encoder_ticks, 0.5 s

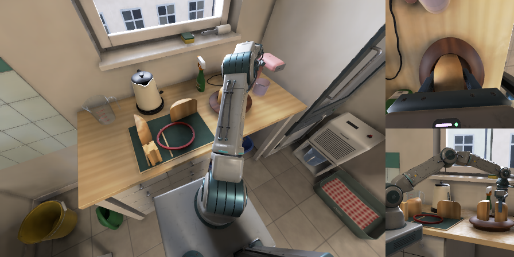R joints 30 55 -23 59 20 70 35, 567 -435 126, 1 0 -100, -100 -6 -1, 64. Torso joints 573. Base. Head -22 53. Camera -8 122 696, 56 -23 -80, -37 -93 0
2389,2670,1786,2715,2278,2841,2452,64,573,0,0,2048,1798,2651

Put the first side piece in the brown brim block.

2390,2657,1784,2702,2273,2866,2456,73,573,0,0,2048,1797,2651
